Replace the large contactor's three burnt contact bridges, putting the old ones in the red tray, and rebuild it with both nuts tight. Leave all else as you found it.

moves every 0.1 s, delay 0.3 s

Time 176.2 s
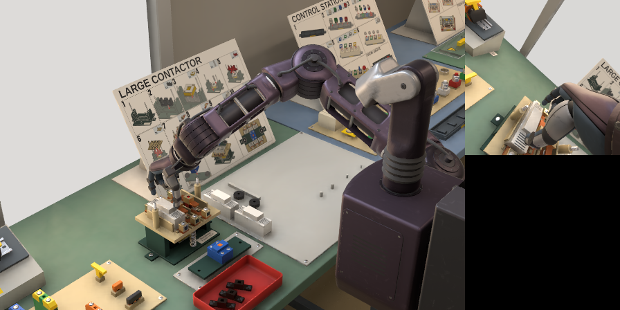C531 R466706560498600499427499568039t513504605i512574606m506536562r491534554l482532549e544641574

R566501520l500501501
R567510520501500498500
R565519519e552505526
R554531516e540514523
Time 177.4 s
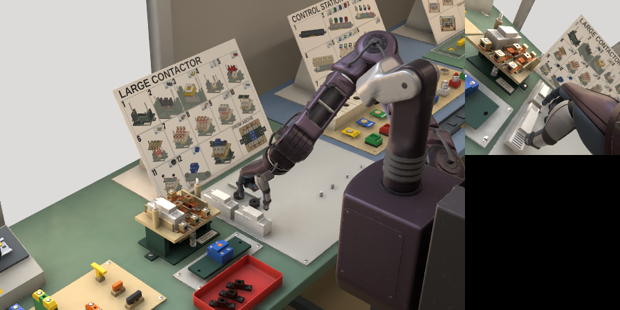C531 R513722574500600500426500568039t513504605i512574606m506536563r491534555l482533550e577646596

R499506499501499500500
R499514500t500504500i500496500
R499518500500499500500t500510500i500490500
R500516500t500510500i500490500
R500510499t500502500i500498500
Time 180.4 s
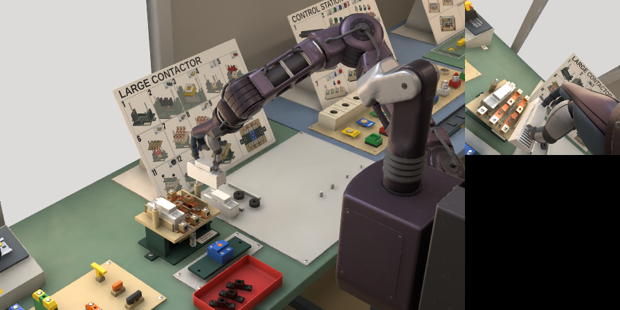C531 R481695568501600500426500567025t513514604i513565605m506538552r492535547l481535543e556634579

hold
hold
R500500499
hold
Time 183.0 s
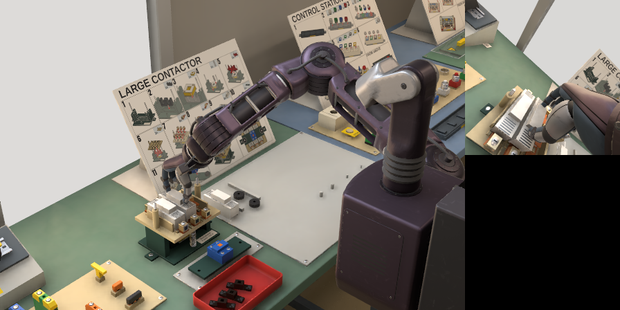C531 R472712566499600499427500568025t513514604i513565605m506538552r492536547l481535543e547645580

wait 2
Rt501510499i501490499
R500499499t499500500i500499500
Rt500498500i500502500
Rt500496500i500504500
Rt500492500i500509500m500499502r500500501l500500501
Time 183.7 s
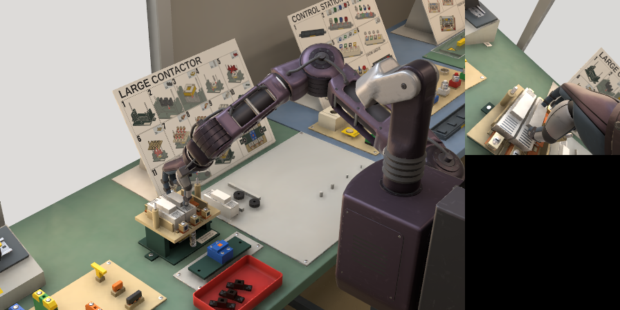C531 R472713566499600499427500568027t513512605i513566606m506538552r492536547l481535543e547646580

Rt500492500m500499506r500500503l501498503
Rt500495500i500505500m500499507r500498505l500499503
Ri500501500m500499506r500499503l501498505
R500494499m500500504r500498504
R501487499m500500503r500499504l501499503
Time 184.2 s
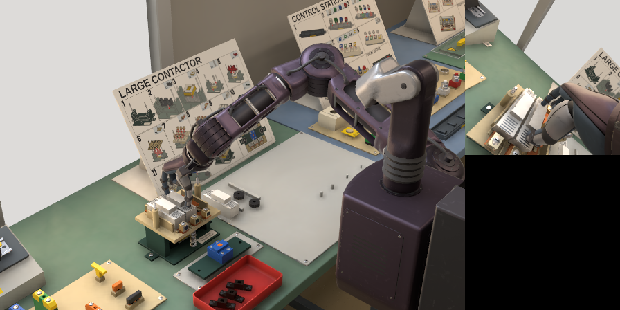C531 R472712566499600499427500568039t513505605i513574606m506537556r492536549l482534545e547646580

R502483500r500499503
R505486503t499501500l500500501
R512494512r500500501
R520505522e521499516
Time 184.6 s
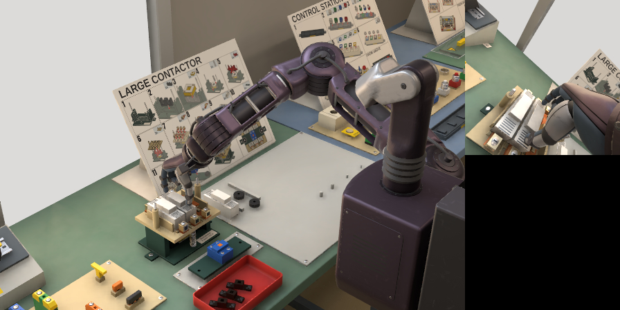C531 R472709566499600499427500568039t513504605i513575606m506537562r492534554l482532549e548644580

R529517532e528504522
R535524537
R536527538501500499500
R534526536
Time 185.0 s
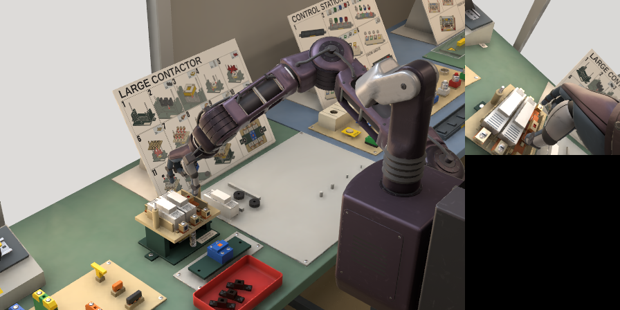C531 R477709572499600499427500568039t513505605i513575606m506537562r492534555l482533550e556643586

R526521528
R518514518
R509507509e509502504
hold
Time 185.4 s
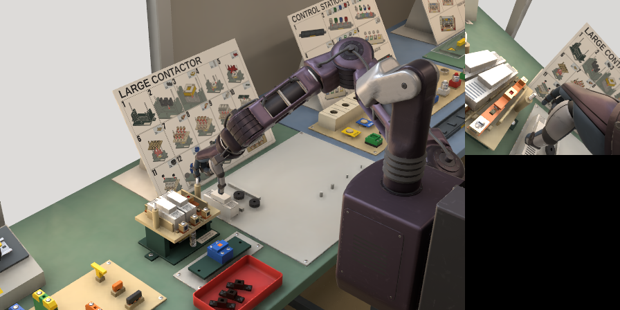C531 R490718586499600500427500568039t512505605i513575606m506537562r492534555l482533550e566648593

hold
hold
hold
R500506499
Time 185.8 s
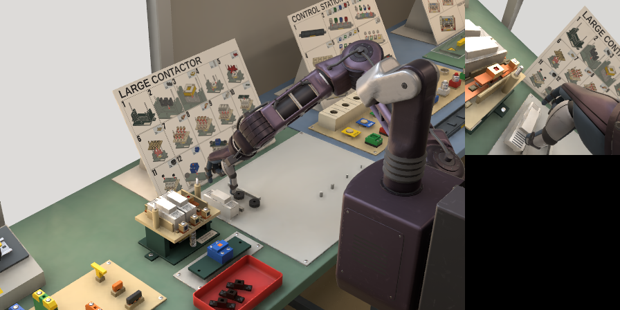C531 R495722591500600500427500568039t512505605i513575606m506537562r492534555l482533550e571650596

R500513499500500499500t500504500i500496500
R500517499t500510500i500490500
R499515499t500510500i500490500
R500509499t500501500i500499500
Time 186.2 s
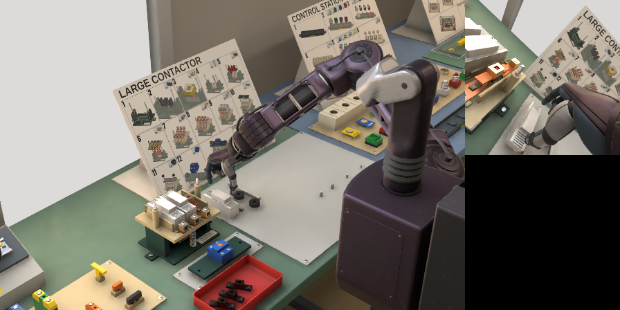C531 R495724591500600500427500568038t512505605i513574606m506537562r492534555l482533550e570652596

Rt500507499i500494499m500500499r500500499l500500499
Rt501514498i501487498m500500497r500500497l501500498
Rt501518496i501482496
Rt501517497i502483497m500500497l501500498
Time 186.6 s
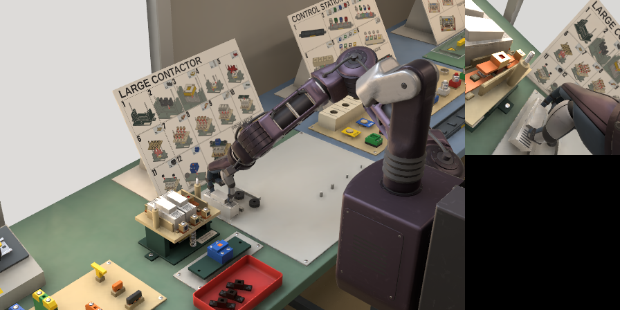C531 R495729591500600500427501568027t512512605i513567606m506537562r492534555l482533549e569655597

Rt501519496i502481496m500500497r500500498l500500498
Rr500500498
Rm500500497r500500498l500500498
hold
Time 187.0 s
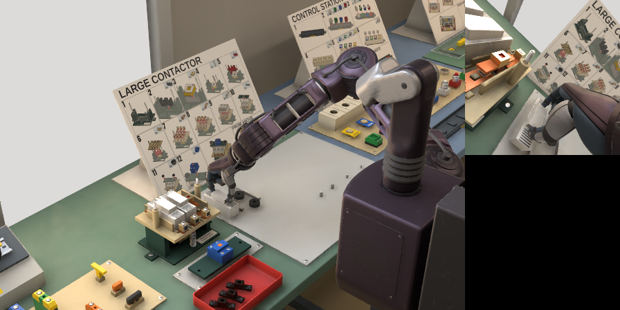C531 R495729591500600500427501568025t513514604i513565605m506537559r492534553l483533547e569655597

Rm500500498r500500498l500501498
Rm500500498r500500498
R500494498
R500486498
R499471498m500501499r499501499l500501499
R499455498e509473493
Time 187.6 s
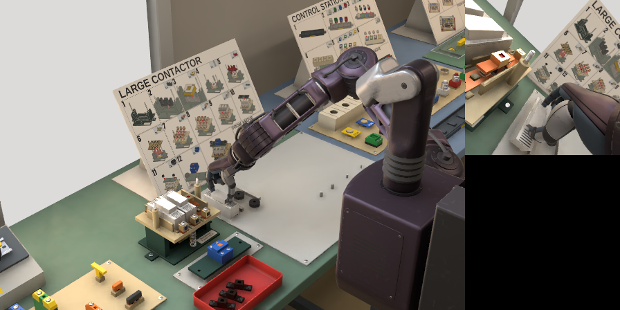C531 R495729591500600500427501568025t512514604i513565605m506537555r492533549l482533544e569655597

R497443496e510467490
R495437494e509467488
R492444490r500501499l500501499e503473488
R490460487e496481488
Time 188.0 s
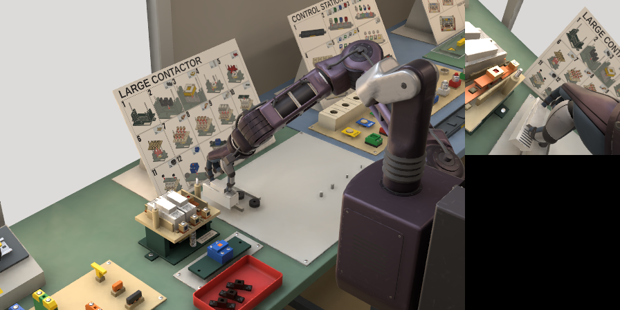C531 R494716591500600500427500568025t512514604i513565605m506538553r491534548l482534543e573645594

R483475480e486487487
R475485472500499500500e475490484
R472490468e470492482
R473494469e472495482
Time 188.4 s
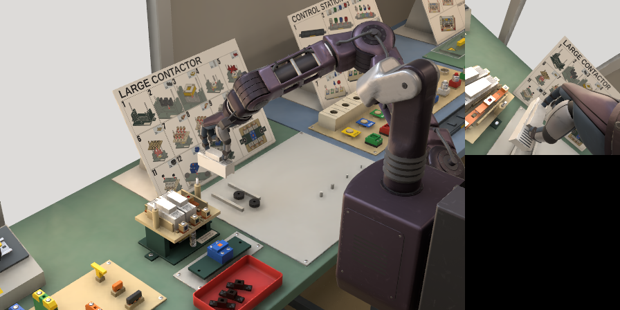C531 R491696587500600500427501568025t512514604i513565605m506538553r491535547l482535542e571637589

R479504475499500501500
R486518482
R492528489
R496528494
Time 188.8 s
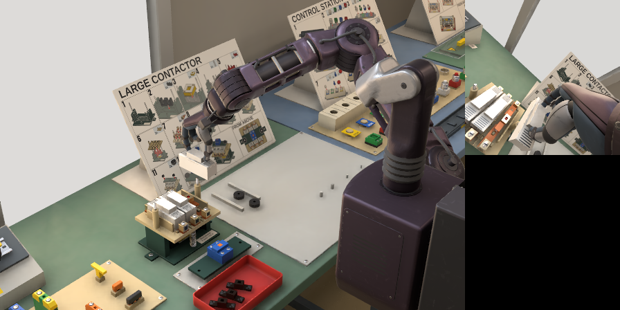C531 R480692576500600500426501567025t512514604i513565605m506538553r491535547l482535542e560635583

R499520497
hold
R501502499
hold
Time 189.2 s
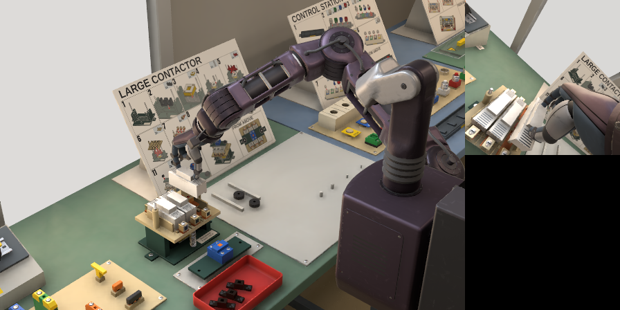C531 R477703572500600499426501567025t512514604i513565605m506538553r491535547l482535542e555640583

hold
hold
hold
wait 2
R501500498
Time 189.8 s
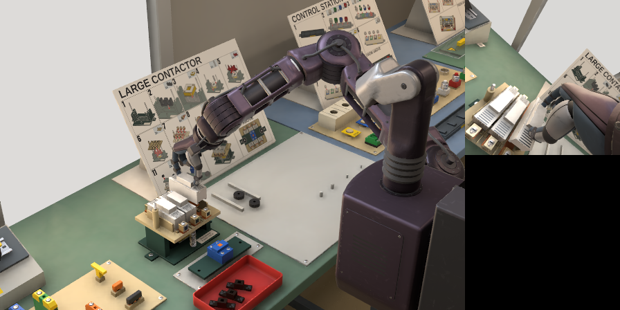C531 R477704572500600499426501567025t512514604i513565605m506538553r491535547l482535542e555640583

R501502498
R501504499
R500505499
R500505499
R500505498
R500505498
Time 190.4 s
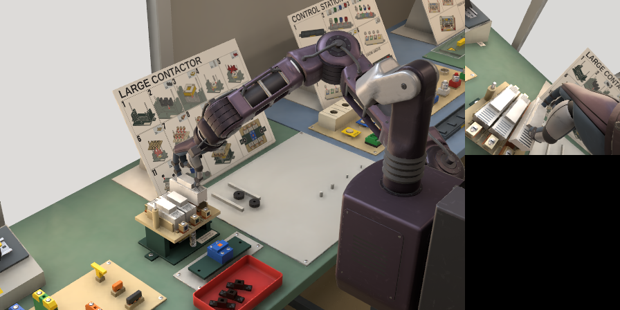C531 R477706572500600499426501567025t512514604i513565605m506538553r491535547l482535542e555641583

R500505498e499500499
R500504498e499500499
R500504498e499501500
R500505499e499502501
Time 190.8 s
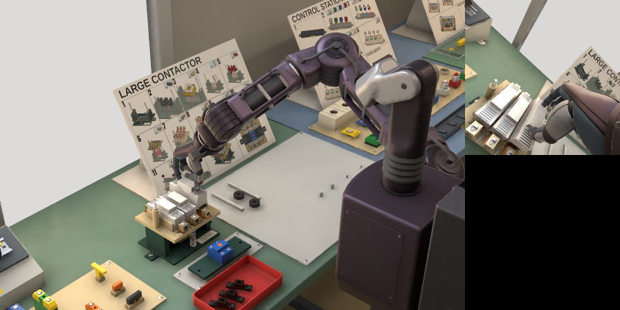C531 R477708572500600499426501567025t512514604i513565605m506538553r491535547l482535542e554642583

R500505499
R500505499
R501505498
R501505499
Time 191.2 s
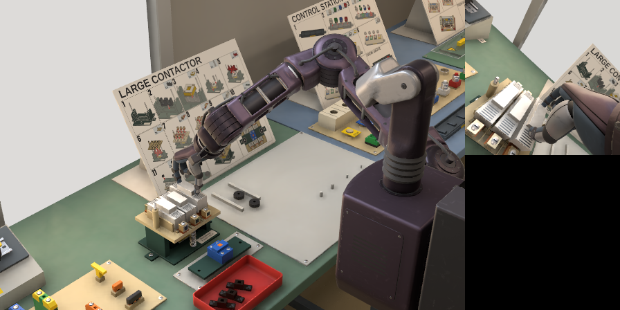C531 R477710572500600499426501567025t512514604i513565605m506538553r491535547l482535542e553642583

R500503499
R500501499
hold
hold
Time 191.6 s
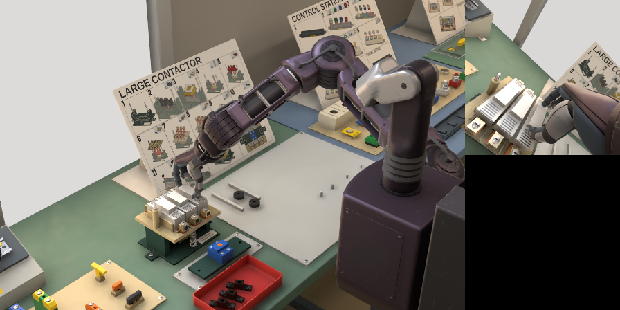C531 R477712572500600499426501567025t512514604i513565605m506538553r491535547l482535542e553643584

Rt501510499i501490499
R500498498t500501500i500499500
Rt500498500i500502500
Rt500496500i500504500
Rt500491500i500508500m500499502r500500501l500500501
Ri500508500m500500505r500498503l500498504
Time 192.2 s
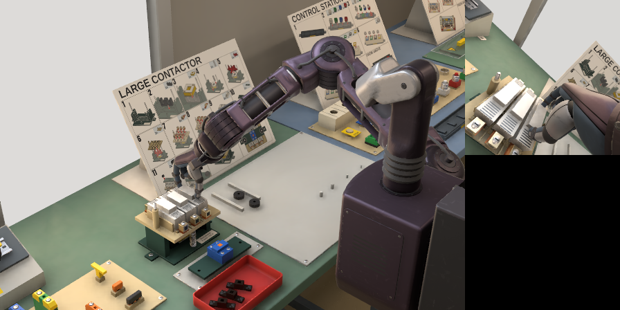C531 R477712572500600499426501567027t512513605i513566605m506538553r491535547l482535542e553643584

Rt500495500i500504500m500500505r500499505l500499503
R500499499m500500505l501498504
R500493499m500499504r500500502l500500503
R501485498m500499504r500500502
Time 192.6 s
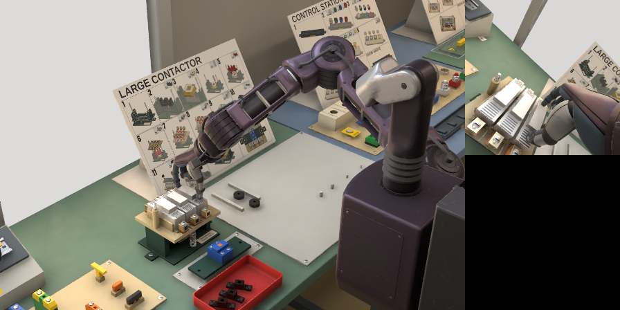C531 R477712572500600499426501567037t512506605i513574605m506537555r492535548l481535544e553643584

R503481494l500500501
R507483488r500500502l501500501
R516490473500501500500r500500502e504485493
R526496459501501500500l500500501e501482488
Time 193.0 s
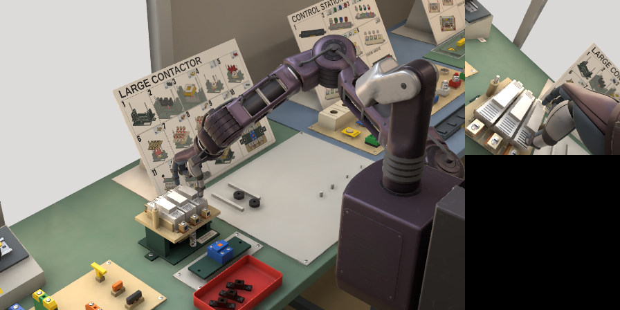C531 R477708572500600499426501567039t512504605i513574605m506536562r492534553l481534548e554641583

R531507450e494486485
R532517449501501499500r500500501e487493484
R526532459e479505486
R519542470
